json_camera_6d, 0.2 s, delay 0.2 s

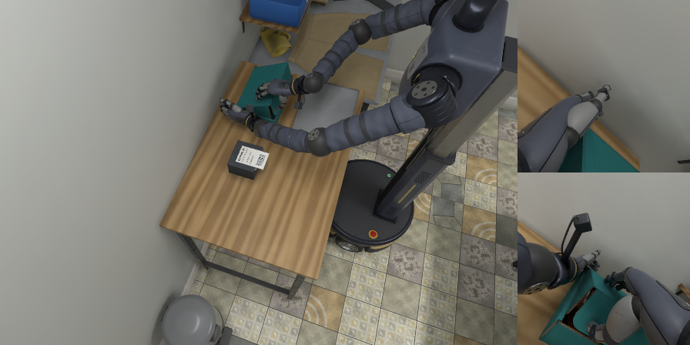R 47 -285 1371, -27 36 90, -91 -41 -11, 78, tips 18 10 123, 21 104 125, 4 104 125, -12 104 122, -28 103 103. L -97 -317 1437, -5 -82 56, 95 -21 -22, 0, tips 64 -96 80, 23 -81 105, 5 -84 111, -13 -79 106, -32 -69 91. Base. Camera 1217, -1 -46 -89
{"right": {"position": [0.047, -0.285, 1.371], "rotation": [-0.331, 0.839, -0.432, -0.905, -0.412, -0.105], "gripper": 0.078, "thumb": [0.018, 0.010, 0.123], "index": [0.021, 0.104, 0.125], "middle": [0.004, 0.104, 0.125], "ring": [-0.012, 0.104, 0.122], "little": [-0.028, 0.103, 0.103]}, "left": {"position": [-0.097, -0.317, 1.437], "rotation": [-0.304, -0.526, -0.794, 0.951, -0.211, -0.224], "gripper": 0.000, "thumb": [0.064, -0.096, 0.080], "index": [0.023, -0.081, 0.105], "middle": [0.005, -0.084, 0.111], "ring": [-0.013, -0.079, 0.106], "little": [-0.032, -0.069, 0.091]}, "base": [0.000, 0.000, 0.000]}

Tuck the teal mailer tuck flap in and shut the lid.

{"right": {"position": [0.050, -0.281, 1.378], "rotation": [-0.330, 0.839, -0.432, -0.894, -0.425, -0.143], "gripper": 0.077, "thumb": [0.017, 0.012, 0.123], "index": [0.021, 0.104, 0.125], "middle": [0.004, 0.104, 0.125], "ring": [-0.012, 0.104, 0.122], "little": [-0.028, 0.103, 0.103]}, "left": {"position": [-0.097, -0.316, 1.438], "rotation": [-0.306, -0.525, -0.794, 0.951, -0.213, -0.225], "gripper": 0.000, "thumb": [0.064, -0.095, 0.080], "index": [0.023, -0.080, 0.105], "middle": [0.005, -0.084, 0.111], "ring": [-0.013, -0.079, 0.107], "little": [-0.031, -0.068, 0.091]}, "base": [0.000, 0.000, 0.000]}
